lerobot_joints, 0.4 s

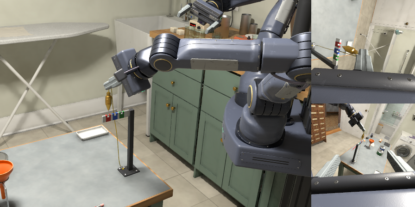R joints -34 -20 -20 130 59 42 63, 327 -47 423, 38 90 -22, 89 -28 36, 110. L joints 98 32 94 98 160 -39 46, 509 376 319, 72 -37 -59, 51 -30 81, 0. Torso joints 518. Camera 228 1261 689, 15 -90 -41, -98 -19 5
{"right_j1.pos": -34.3, "right_j2.pos": -20.1, "right_j3.pos": -19.5, "right_j4.pos": 129.6, "right_j5.pos": 58.6, "right_j6.pos": 42.0, "right_j7.pos": 62.8, "right_grip.pos": 100, "left_j1.pos": 97.6, "left_j2.pos": 32.5, "left_j3.pos": 94.1, "left_j4.pos": 98.5, "left_j5.pos": 160.2, "left_j6.pos": -38.8, "left_j7.pos": 46.0, "left_grip.pos": 0, "t1.pos": 517.7}

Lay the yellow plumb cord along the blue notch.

{"right_j1.pos": -34.2, "right_j2.pos": -20.1, "right_j3.pos": -19.4, "right_j4.pos": 129.5, "right_j5.pos": 58.6, "right_j6.pos": 42.0, "right_j7.pos": 63.0, "right_grip.pos": 100, "left_j1.pos": 102.4, "left_j2.pos": 39.1, "left_j3.pos": 100.4, "left_j4.pos": 99.3, "left_j5.pos": 152.2, "left_j6.pos": -42.7, "left_j7.pos": 49.0, "left_grip.pos": 0, "t1.pos": 517.1}
